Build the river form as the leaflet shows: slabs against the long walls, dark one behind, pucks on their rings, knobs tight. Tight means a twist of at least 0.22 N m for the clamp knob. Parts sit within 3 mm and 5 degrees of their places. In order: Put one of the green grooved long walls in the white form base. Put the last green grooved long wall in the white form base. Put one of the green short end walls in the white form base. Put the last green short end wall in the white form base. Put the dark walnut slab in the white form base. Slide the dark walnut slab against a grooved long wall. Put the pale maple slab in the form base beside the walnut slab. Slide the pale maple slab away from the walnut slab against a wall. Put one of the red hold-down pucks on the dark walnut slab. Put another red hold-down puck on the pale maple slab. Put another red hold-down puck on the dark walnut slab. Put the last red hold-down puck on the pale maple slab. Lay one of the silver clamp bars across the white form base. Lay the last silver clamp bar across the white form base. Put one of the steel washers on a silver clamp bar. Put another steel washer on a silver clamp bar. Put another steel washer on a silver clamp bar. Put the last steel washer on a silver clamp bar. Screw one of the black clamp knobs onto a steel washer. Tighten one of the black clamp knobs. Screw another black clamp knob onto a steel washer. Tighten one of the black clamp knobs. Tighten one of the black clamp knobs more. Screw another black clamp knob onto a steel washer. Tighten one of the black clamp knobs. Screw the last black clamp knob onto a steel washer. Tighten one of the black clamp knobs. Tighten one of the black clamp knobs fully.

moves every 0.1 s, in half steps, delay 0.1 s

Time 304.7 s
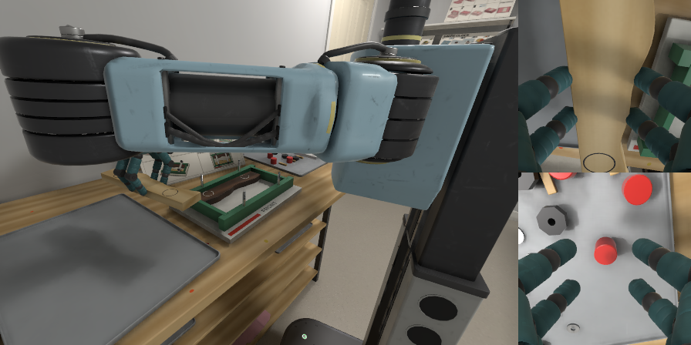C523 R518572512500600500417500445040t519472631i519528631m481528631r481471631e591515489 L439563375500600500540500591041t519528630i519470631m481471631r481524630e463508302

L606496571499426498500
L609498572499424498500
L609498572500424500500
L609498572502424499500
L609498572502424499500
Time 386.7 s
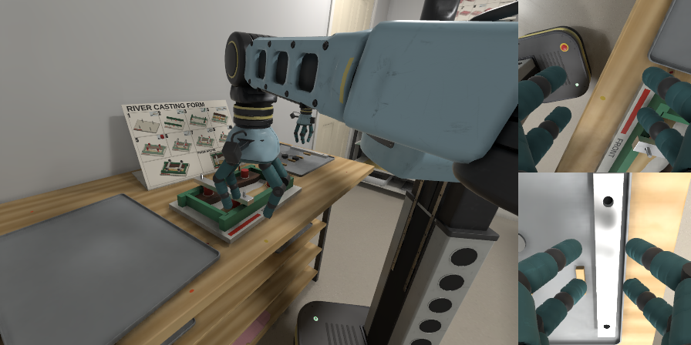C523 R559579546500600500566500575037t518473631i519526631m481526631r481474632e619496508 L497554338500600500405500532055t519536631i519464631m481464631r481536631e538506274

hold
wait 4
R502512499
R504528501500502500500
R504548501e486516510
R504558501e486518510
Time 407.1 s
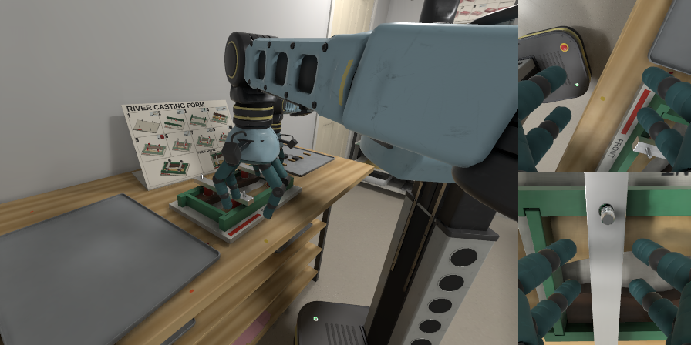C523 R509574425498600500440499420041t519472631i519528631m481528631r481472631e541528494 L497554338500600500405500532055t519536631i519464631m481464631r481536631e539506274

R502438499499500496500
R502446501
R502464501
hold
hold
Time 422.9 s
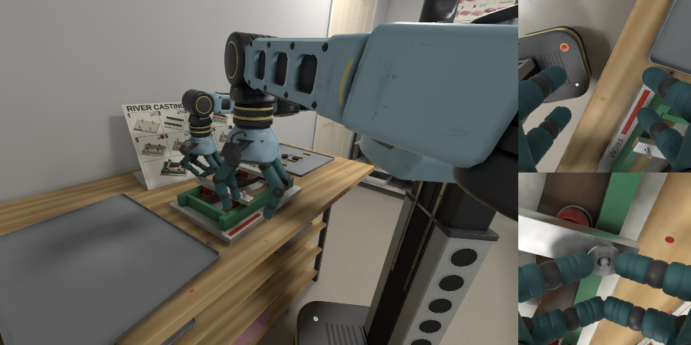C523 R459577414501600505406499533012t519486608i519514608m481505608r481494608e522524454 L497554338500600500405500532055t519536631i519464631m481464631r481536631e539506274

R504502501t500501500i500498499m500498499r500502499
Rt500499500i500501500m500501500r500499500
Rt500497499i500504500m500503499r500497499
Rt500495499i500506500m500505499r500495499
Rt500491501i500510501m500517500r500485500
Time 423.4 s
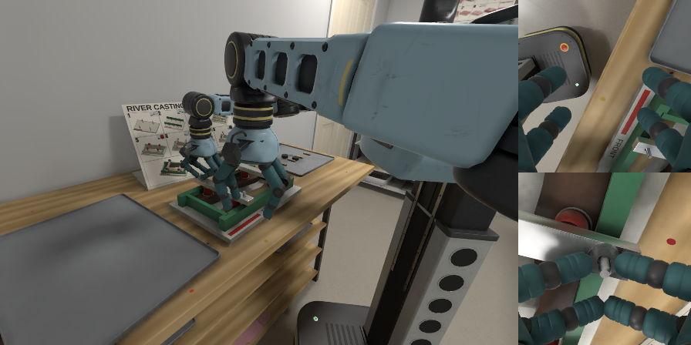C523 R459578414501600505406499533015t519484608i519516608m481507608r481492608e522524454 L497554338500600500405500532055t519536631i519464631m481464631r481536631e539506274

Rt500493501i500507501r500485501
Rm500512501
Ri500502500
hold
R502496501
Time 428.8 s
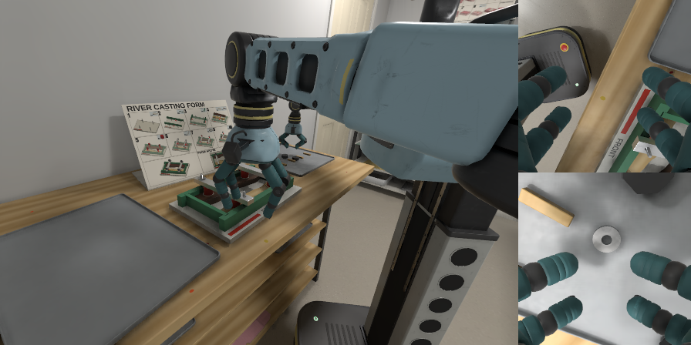C523 R543590532500600500401500517032t519476609i519524609m481524609r481476609e609501513 L497554338500600500405500532055t519536631i519464631m481464631r481536631e539506274

R499542498
R502530499
R501522498
hold
R502506499
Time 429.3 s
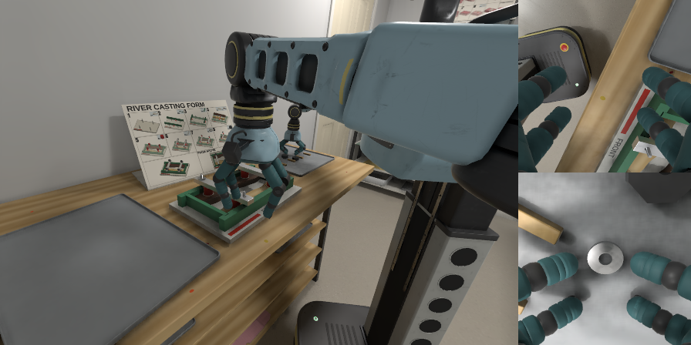C523 R543597532500600500401500517032t519476609i519524609m481524609r481476609e606503514 L497554338500600500405500532055t519536631i519464631m481464631r481536631e539506274

hold
hold
Rt500505500i500495500m500495500r500505500
hold
hold
Rt500504501i500496501m500496501r500504501
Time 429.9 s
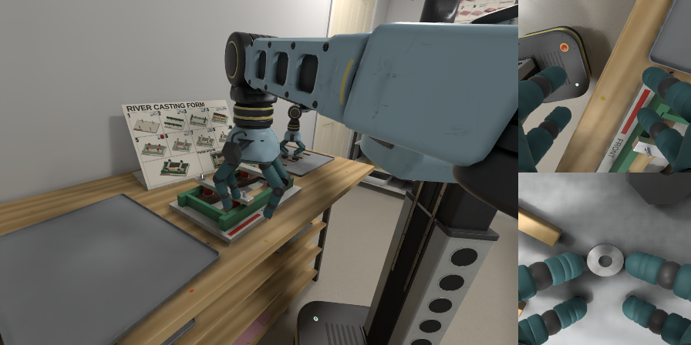C523 R543597532500600500401500517023t519481608i519520608m481519608r481480608e606503514 L497554338500600500405500532055t519536631i519464631m481464631r481536631e539506274

Rt500504501i500496501m500496501r500504501
Rt500504501i500496501m500496501r500504501
Rt500505500i500495500m500495500r500505500
Rt500499500i500501500m500495500r500505500
Rt500499500i500501500m500495500r500505500
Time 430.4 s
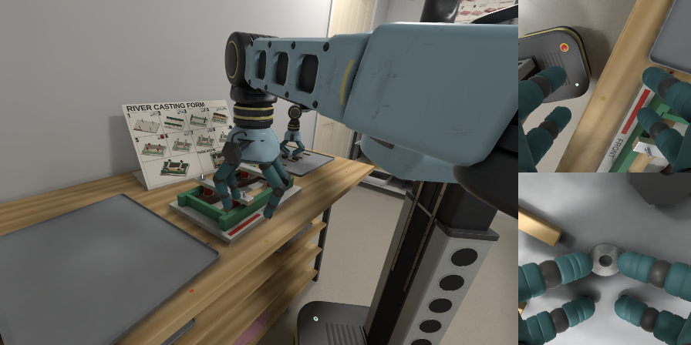C523 R543597532500600500401500517014t519486609i519516609m481513609r481487609e606503514 L497554338500600500405500532055t519536631i519464631m481464631r481536631e538506274

Rm500495500r500505500
Rm500495500r500505500
Rm500495500r500505500
Rm500495500r500505500
Rt500501500i500497499m500499499r500501499
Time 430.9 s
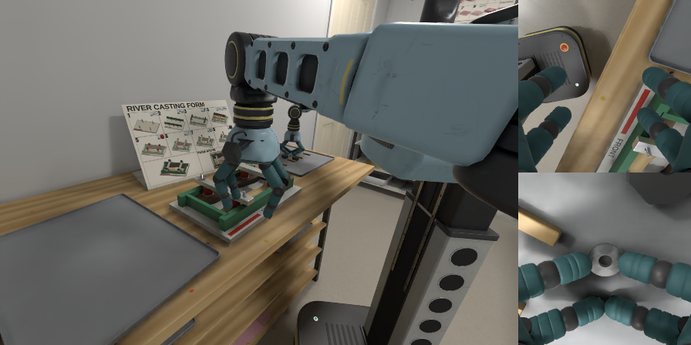C523 R543597532500600500401500517015t519485609i519516609m481506609r481493609e606503514 L497554338500600500405500532055t519536631i519464631m481464631r481536631e538506274

Rt500503499i500496498m500498498r500502498
Rm500498497r500502497
Ri500496499m500497498r500503498
Rt500503499i500495498m500497498r500503498
Rm500496497r500504497
Rt500504498i500494497
hold
Ri500492496m500495496r500505496
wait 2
R502500499
R502496499
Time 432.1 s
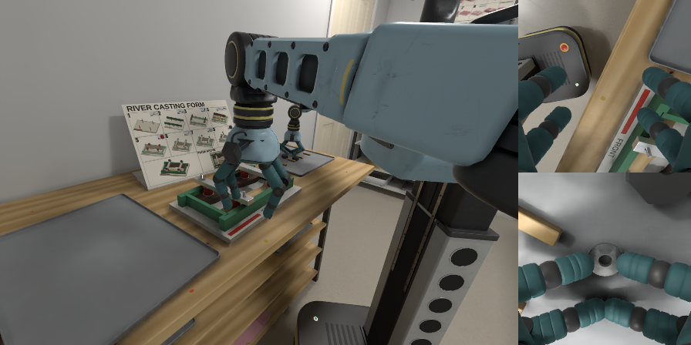C523 R543597532500600500401500517013t519486608i519515608m481506607r481494607e606503514 L497554338500600500405500532055t519536631i519464631m481464631r481536631e539506274

R502490499
R502482499
R502476499t500505497i500492495m500494496r500506496
R501464498
R501454498
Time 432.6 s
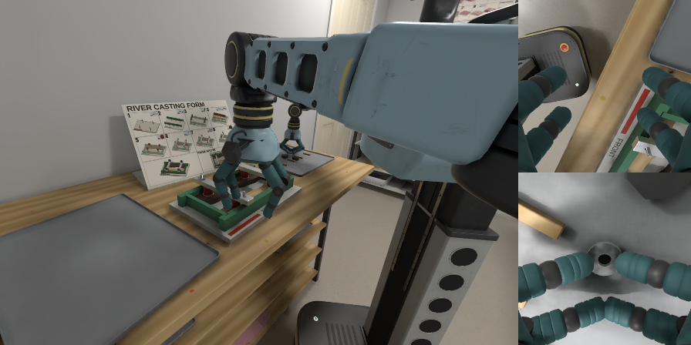C523 R543594532500600500401500517013t519486609i519514609m481506607r481494607e607502514 L497553338500600500405500532055t519536631i519464631m481464631r481536631e539506274

R501446498
R502448499
R501464498
hold
R501492498
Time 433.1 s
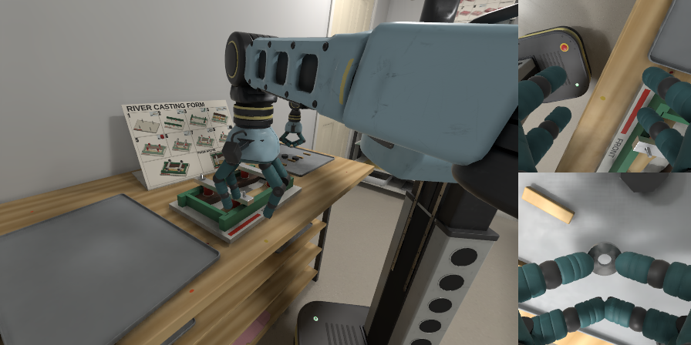C523 R543586532500600500401500517013t519486609i519514609m481506607r481494607e610500513 L497553338500600500405500532055t519536631i519464631m481464631r481536631e539506274

hold
hold
R502498499
R499496490e504510501
R493492473e502510501
R480484443500498500500e501508502
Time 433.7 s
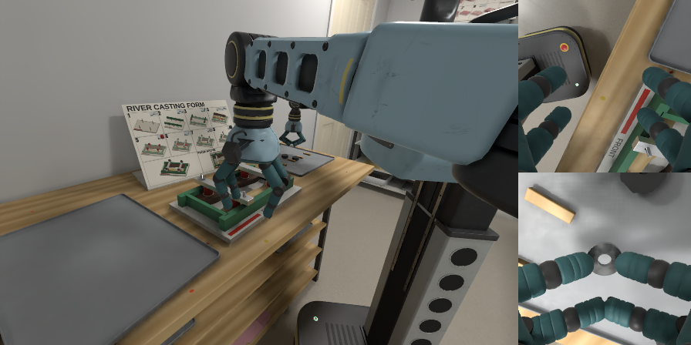C523 R542585531500600500401500517013t519486609i519514609m481506607r481494607e611501513 L497553338500600500405500532055t519536631i519464631m481464631r481536631e539506274

R469478411e490500503
R462470384e483502505
R457466367e475510509
R456464361
R453464359
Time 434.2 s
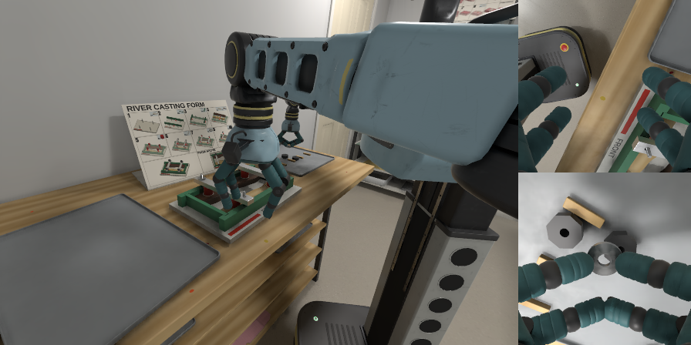C523 R535580510500600501401500516011t519486608i519514608m481506607r481494607e608502514 L497553338500600500405500532055t519536631i519464631m481464631r481536631e538506274

R453466359
R453464359
R453464357
R453464359
R453468357
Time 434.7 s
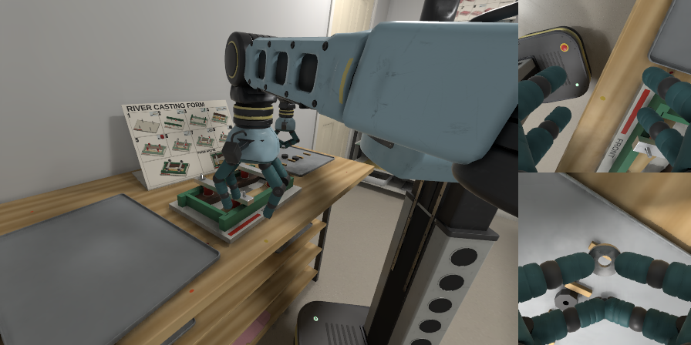C523 R525573482500600501401500516011t519486608i519514608m481506607r481494607e593509517 L497554338500600500405500532055t519536631i519464631m481464631r481536631e539506274

R453474357
R453482357
R453490357e354554459
R452496355
R454500355
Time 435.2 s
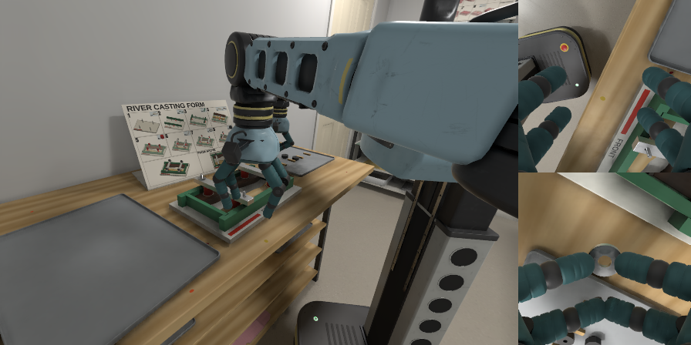C523 R515570454500600501401500516011t519486608i519514608m481506607r481494607e565521511 L497554338500600500405500532055t519536631i519464631m481464631r481536631e539506274

R454500355
R454502355
R452500355
R452502355
R452502355
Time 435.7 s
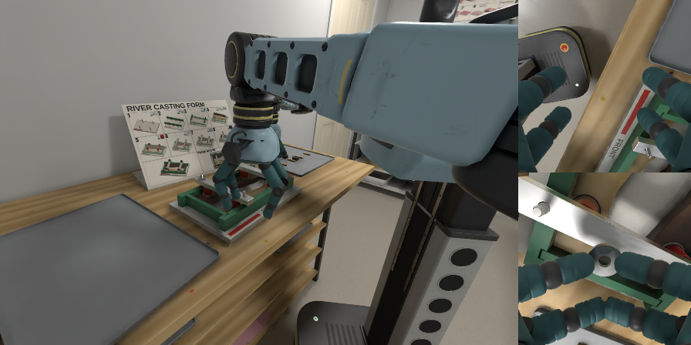C523 R505570425501600501401501516012t519486608i519514608m481506607r481494607e539528492 L497554338500600500405500532055t519536631i519464631m481464631r481536631e539506274

R453502357e418500375
R453502357
R453500359
R459502374
R466502399497498503500
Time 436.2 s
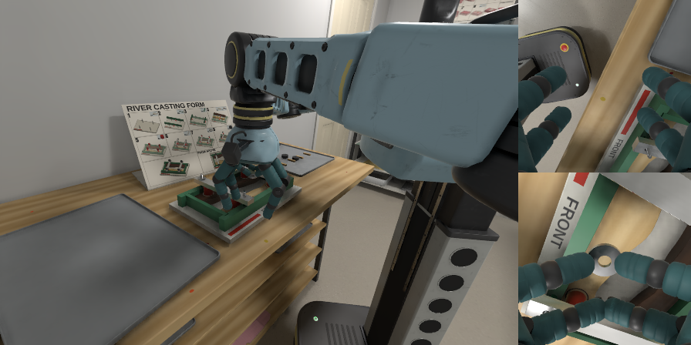C523 R496570397501600501401501516012t519486608i519514609m481506607r481494607e525528466 L497554338500600500405500532055t519536631i519464631m481464631r481536631e539506274

R478502434
R489500466
hold
hold
hold
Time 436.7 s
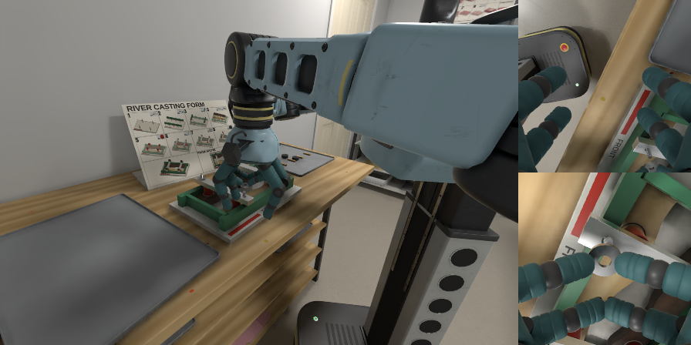C523 R493570388500600500401500516012t519486608i519514609m481506607r481494607e523527458 L497554338500600500405500532055t519536631i519464631m481464631r481536631e539506274

hold
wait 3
R502500506
hold
hold
hold
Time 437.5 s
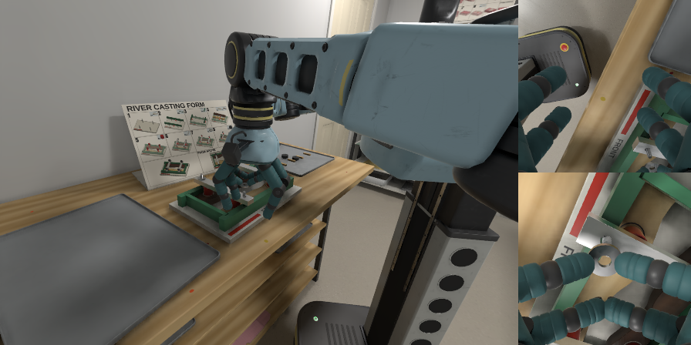C523 R493571389500600500401500516012t519486608i519514609m481506607r481494607e523527458 L497554338500600500405500532055t519536631i519464631m481464631r481536631e539506274

hold
R502506501
R500516500
R500522500
R500522500
R502520501
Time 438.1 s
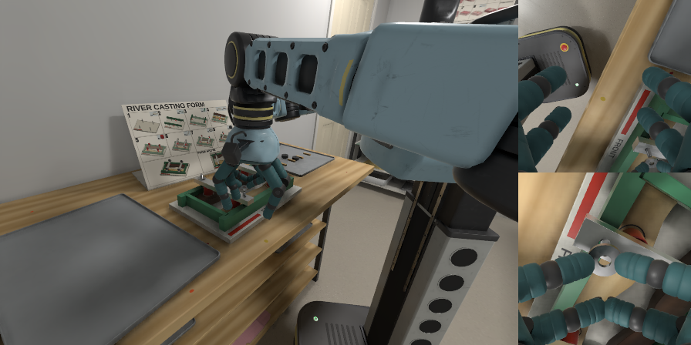C523 R492574389500600500401500516012t519486608i519514609m481506607r481494607e524528458 L497554338500600500405500532055t519536631i519464631m481464631r481536631e539506274

R502516501500500500500
hold
hold
hold
hold
R502504501
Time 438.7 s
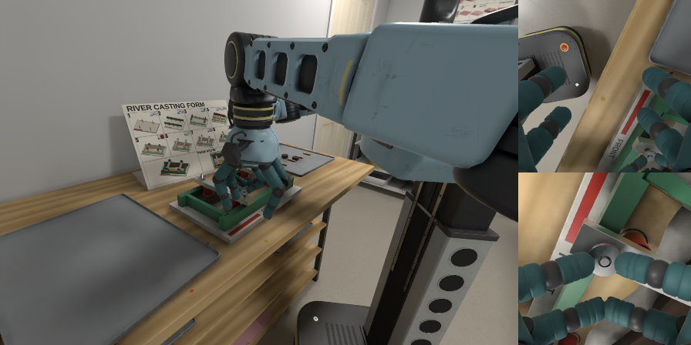C523 R492576389500600500401500516012t519486608i519514609m481506607r481494607e524529458 L497554338500600500405500532055t519536631i519464631m481464631r481536631e539506274

R502510501
R502516501
R502516501
hold
Rt500504498i500494496m500495497r500505497
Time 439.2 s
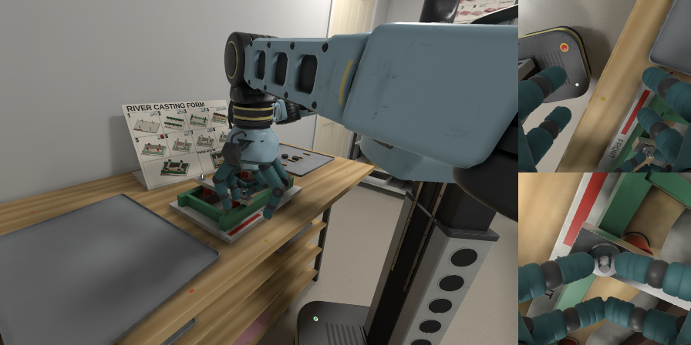C523 R492578389500600500401500516012t519486608i519514609m481506607r481494607e524530458 L497554338500600500405500532055t519536631i519464631m481464631r481536631e539506274

Rt500501499i500498499m500498499r500502499
Rt500499500i500501500m500501500r500499500
Rt500497500i500504500m500503500r500497500
Rt500494500i500506500m500505499r500495499
Rt500491500i500509500m500516500r500484500
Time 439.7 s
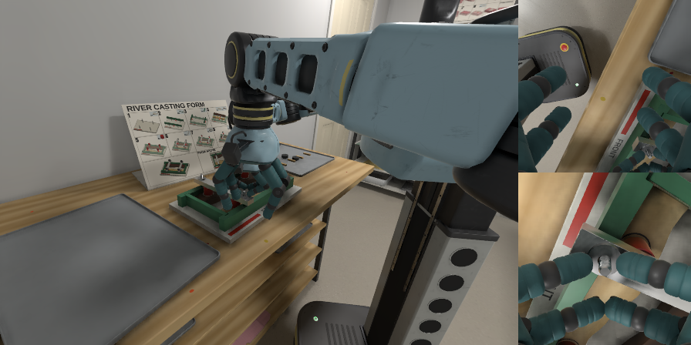C523 R492578389500600500401500516018t519483608i519517609m481509608r481491608e524531458 L497554338500600500405500532055t519536631i519464631m481464631r481536631e539506274

Rm500515501r500485501
hold
Rt500498501
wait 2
R502492501m500501500
R502484501
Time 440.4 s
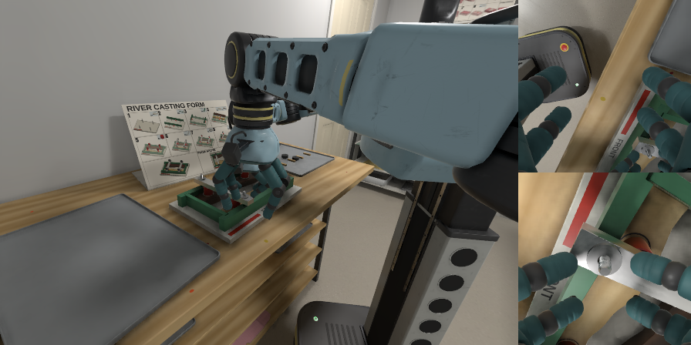C523 R492578389500600500401500516032t519476609i519524609m481523609r481477609e524531458 L497554338500600500405500532055t519536631i519464631m481464631r481536631e539506274

R502478501
R503474503
R504466505500502500500
R504460514500504500500i500500501r500499501
R505462540500510500500e500480531
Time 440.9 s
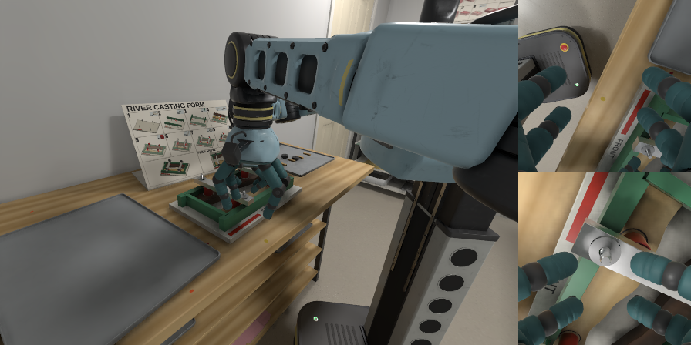C523 R492574389500600500401500516032t519476609i519524609m481524609r481476609e524529458 L497554338500600500405500532055t519536631i519464631m481464631r481536631e539506274

R509472570500518500500
R513484608500528500500
R515492633500534500500
R518496649501538498500
R519498652501540498500
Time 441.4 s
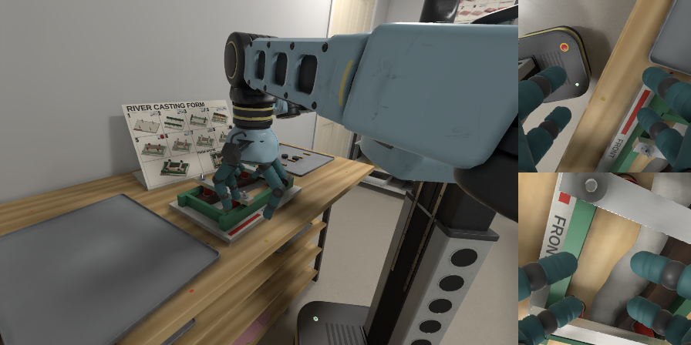C523 R494569405499600499405499531032t519476609i519524610m481524609r481476610e529528476 L497554338500600500405500532055t519536631i519464631m481464631r481536631e539506274

R519500654501542498500
R519500654502542499500
R519500654502542499500e586486603
R519500654501542498500e590482594
R519500654501542498500e596476588
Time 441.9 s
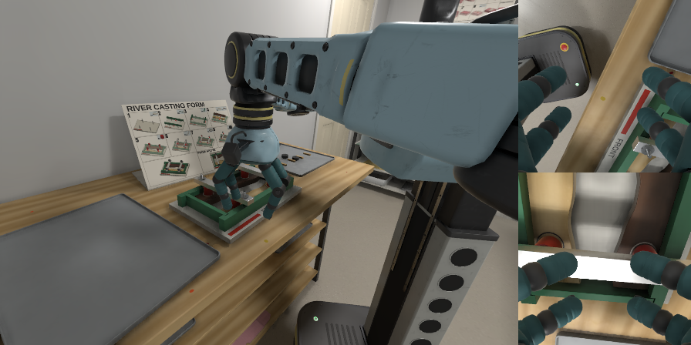C523 R497569432499600499415500553032t519476609i519524610m481524609r481476610e541528494 L497554338500600500405500532055t519536631i519464631m481464631r481536631e539506274

R519500654501542498500
R519502654502540499500
R519504652502540499500
R519510652502540499500
R519514652502540499500
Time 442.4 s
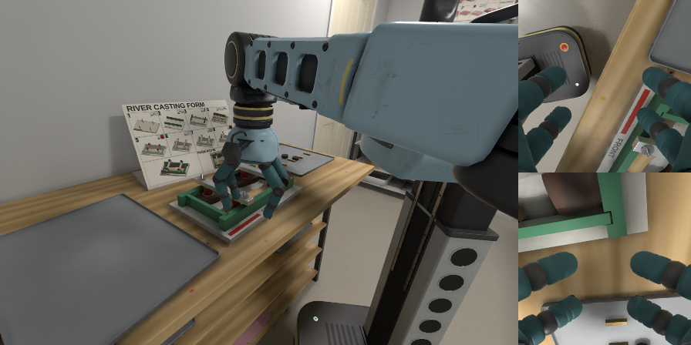C523 R500570465500600499436501577032t519476609i519524610m481524609r481476610e564522511 L497554338500600500405500532055t519536631i519464631m481464631r481536631e539506274

R518520651502540499500
R518522651502540499500
R518524649502540499500
R518524651502540501500
R518524649502540501500
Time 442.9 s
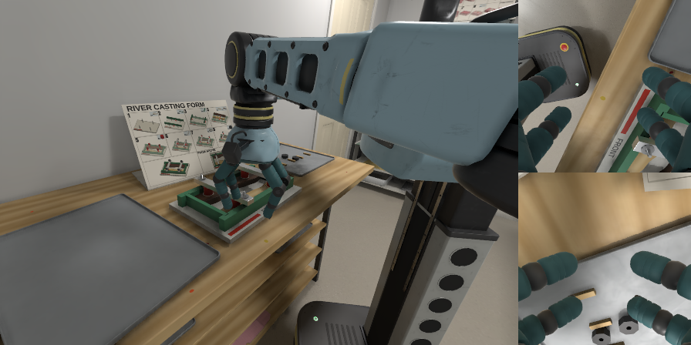C523 R503574492501600499457501590032t519476609i519524610m481524609r481476610e576518515 L497554338500600500405500532055t519536631i519464631m481464631r481536631e539506274

R520526650502540501500
R518526649502540499500
R518526649502540499500
R518524649502540499500
R518526649502540501500
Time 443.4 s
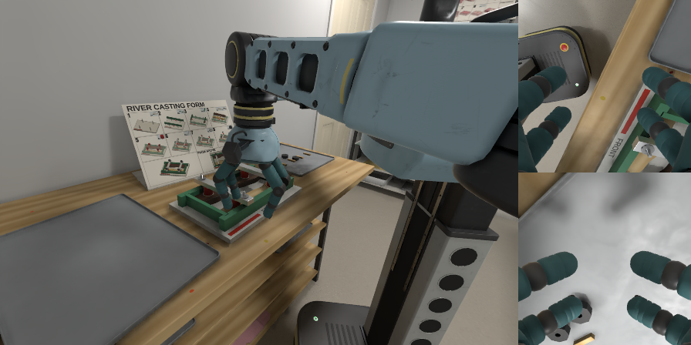C523 R507579525501600499486501599032t519476609i519524610m481524609r481476610e582516516 L497554338500600500405500532055t519536631i519464631m481464631r481536631e539506274

R519526646502540501500
R518524640502538501500e456518491
R515520616504532501500
R510514589504524501500
R506508552504514499500
